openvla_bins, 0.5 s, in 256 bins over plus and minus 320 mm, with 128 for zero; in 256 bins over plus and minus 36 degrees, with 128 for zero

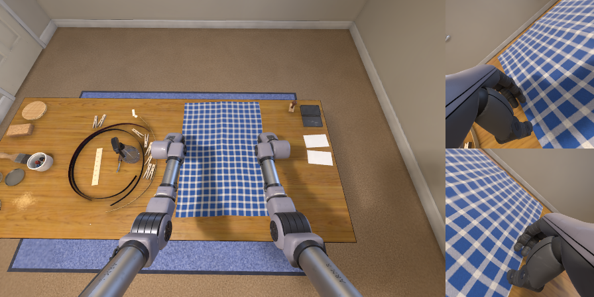R 202 -9 952, 0 41 91, -9 -91 41, 32, tips 15 23 124, 23 70 125, 5 71 125, -13 71 122, -33 71 109. L -217 -8 952, 1 41 91, -9 91 -41, 32, tips 15 -23 124, 23 -70 126, 5 -71 125, -13 -71 122, -33 -72 109. Base. Head 0 66. Camera 910, 0 -41 -91

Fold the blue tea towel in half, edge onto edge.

129 131 133 128 130 127 85 128 128 128 128 128 128 128 128 128 128 128 128 128 128 128 130 131 133 128 126 127 86 128 128 128 128 128 128 128 128 128 128 128 128 128 128 128 128 128 128 128 128
